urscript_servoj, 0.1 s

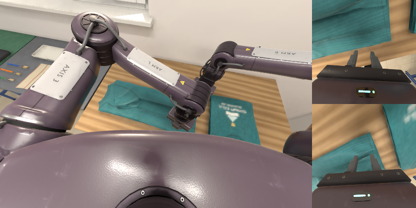R joints 100 50 -115 111 -71 0 4, 434 -222 128, 0 0 -100, -58 -82 0, 37. L joints 96 -10 -106 107 -72 1 172, 261 -100 128, -1 0 -100, -57 -82 0, 38. Torso joints 754. Base. Camera 116 2 664, 44 2 -90, 4 -100 0
servoj([1.7513, 0.8748, -2.0118, 1.9339, -1.2468, -0.0017, 0.0767]) # right
rq_move(168) # right
servoj([1.6756, -0.1777, -1.8479, 1.8711, -1.2562, 0.0147, 2.9966]) # left
rq_move(167) # left
set_torso([0.754])
set_base([0.000, 0.000, 0.0000])

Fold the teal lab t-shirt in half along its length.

servoj([1.7502, 0.8734, -2.0121, 1.9306, -1.2458, -0.0006, 0.0747]) # right
servoj([1.6746, -0.1780, -1.8494, 1.8682, -1.2555, 0.0152, 2.9943]) # left
set_base([-0.018, -0.050, 0.1037])
